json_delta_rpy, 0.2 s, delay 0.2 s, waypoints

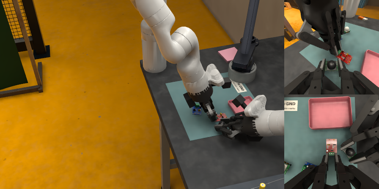R 274 -36 29, -22 29 -93, 80 60 0, 14. L 301 16 23, -25 -79 -56, -96 30 0, 31. Camera 1169 179 894, -68 -35 -65, -42 91 -5

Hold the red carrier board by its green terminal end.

{"right": {"position": {"x": 0.1, "y": -0.2, "z": 0.4}, "grip": 0.00}, "left": {"position": {"x": 0.0, "y": 0.1, "z": 0.3}, "rotation": {"roll": 0.0, "pitch": -0.1, "yaw": 0.8}, "grip": 0.53}}
